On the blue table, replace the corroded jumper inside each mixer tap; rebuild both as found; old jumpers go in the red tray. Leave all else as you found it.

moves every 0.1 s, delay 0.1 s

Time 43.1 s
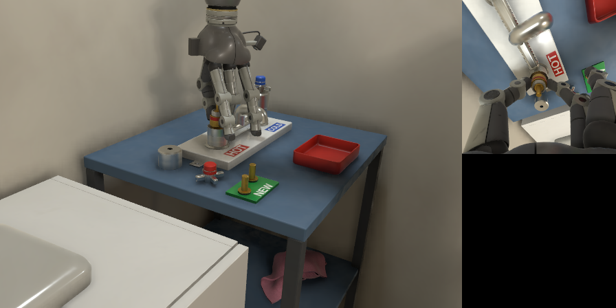C523 R501570472500600500549501413026t500474676i530595676m500524677r470601674e576441449

hold
R501499500500502499500t500508498i500499500m500490497
R501499500499503499500t500503499i500499500m500496499
R501500499500504500500t500499500i500501500m500501500
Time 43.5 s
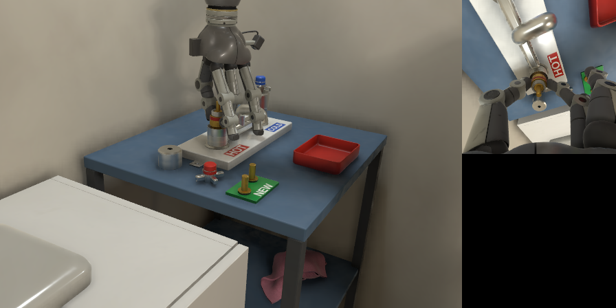C523 R501570472500600500554500416026t500474676i530595676m500523677r470601674e576442449

R501500499500506500500t500498500i500501500m500502500
R501500500500515500500t500497500m500503500
R500500500500525500500t500497500m500504500
R500500500500537500500t500497500
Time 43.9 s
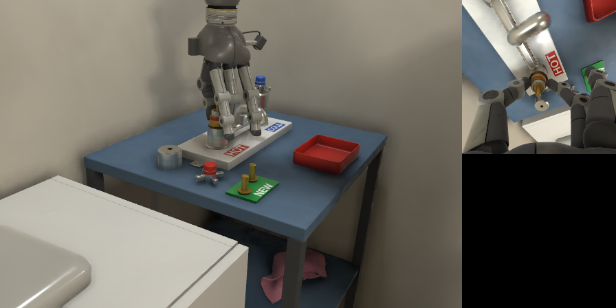C523 R501570472500600500543500410031t500471676i530596676m500526678r470601674e576441448

R500499500500547500500i500508496r500507496
R499500500500550500500i500517491m500502500r500514491
R499500500500550500500i500519489r500518488
R500500500500551500500i500516489r500515488e489496482
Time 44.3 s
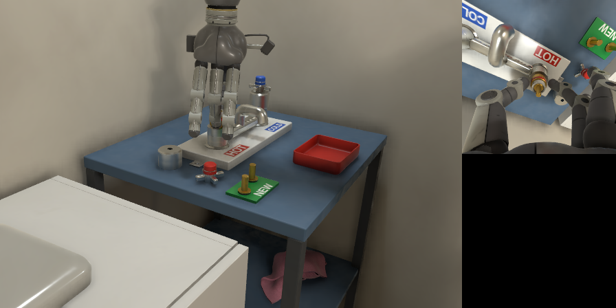C523 R501570472500600500489500401037t500469676i530599674m500529678r470604672e572440443

R500499500500551500500i500510492r500510492
R500499500500550500500i500510492r500507494
R500500501500550500500
R500500500500551500500
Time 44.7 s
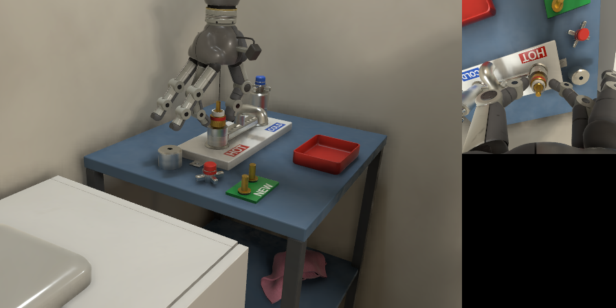C523 R500570472500600500416500445038t500468676i530620661m500530678r470623659e568438436

R500500500500551499500i500501499
R500500500500550499500
R500500500500550500500
R501500500500550500500i500502498
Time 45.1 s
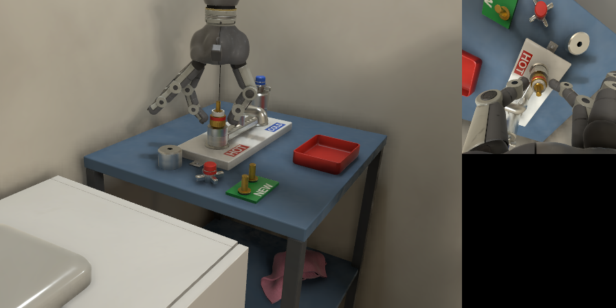C523 R500570473500600500402501520038t500468676i530623658m500530678r470624658e563438430

R501500500500550500500
R500500500500546500500
R500500500501541500500t500505499i500502498m500496500
R500500500501531500500t500506499
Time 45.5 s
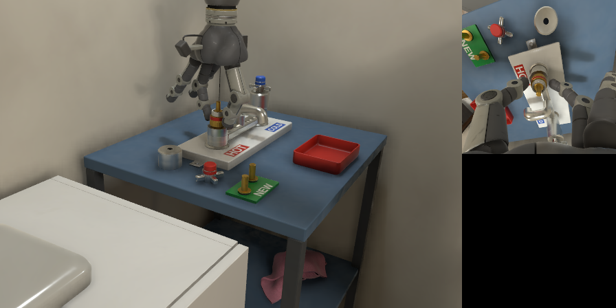C523 R501570473500600499442500581038t500468676i530623659m500530678r470624657e560438424

R500500500500521500500t500506500m500496500
Rt500505500m500496500
R501500501500501500500t500499500m500496500
R500500500500497500500t500499500m500496500
